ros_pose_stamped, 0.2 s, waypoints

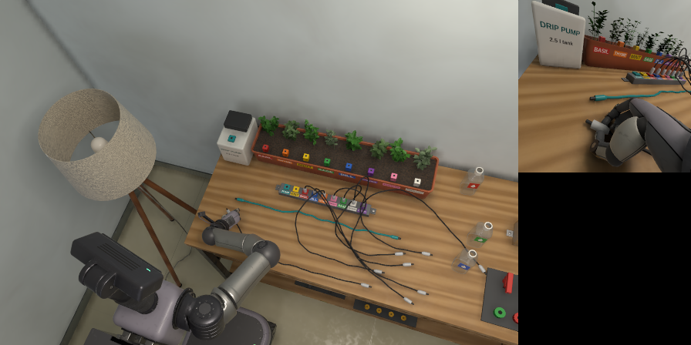R 499 26 800, 37 40 -84, 73 -68 0, 3, tips 15 27 91, 15 50 92, 6 36 62, -8 34 56. Base. Camera 11 -541 2460, 37 28 -89, 34 -93 -15
pose: {position: {x: 0.4994, y: 0.0260, z: 0.7998}, orientation: {x: -0.878, y: -0.384, z: -0.260, w: 0.114}}
gripper: {position: 0.0032}
thumb: {thumb_x: 0.0146, thumb_y: 0.0273, thumb_z: 0.0907}
index: {index_x: 0.0152, index_y: 0.0498, index_z: 0.0923}
middle: {middle_x: 0.0056, middle_y: 0.0365, middle_z: 0.0625}
ring: {ring_x: -0.0084, ring_y: 0.0336, ring_z: 0.0556}
base: {forward: 0.0000, left: 0.0000, turn_left: 0.000}

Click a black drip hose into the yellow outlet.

pose: {position: {x: 0.5029, y: 0.0205, z: 0.8312}, orientation: {x: -0.878, y: -0.406, z: -0.238, w: 0.091}}
gripper: {position: 0.0000}
thumb: {thumb_x: 0.0161, thumb_y: 0.0377, thumb_z: 0.0851}
index: {index_x: 0.0177, index_y: 0.0389, index_z: 0.0857}
middle: {middle_x: 0.0056, middle_y: 0.0365, middle_z: 0.0600}
ring: {ring_x: -0.0084, ring_y: 0.0336, ring_z: 0.0536}
base: {forward: 0.0000, left: -0.0001, turn_left: 0.000}
